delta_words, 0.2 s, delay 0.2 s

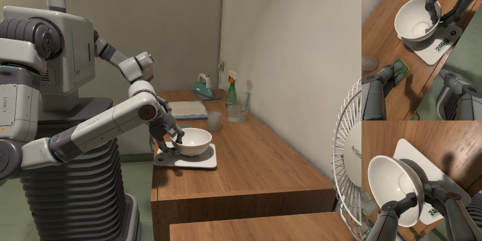R -19 363 657, 40 88 27, -73 48 -49, 0, tips 0 -5 143, 12 8 145, -12 8 145. L -93 312 810, 49 83 -27, -78 28 -56, 72, tips 0 45 146, 12 -44 147, -12 -44 147. Camera 1220, -1 37 93, 100 2 0

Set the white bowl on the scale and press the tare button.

R down 1t500497500i500502500m500503501 L right 0 open 1t500500500i500499500m500499500
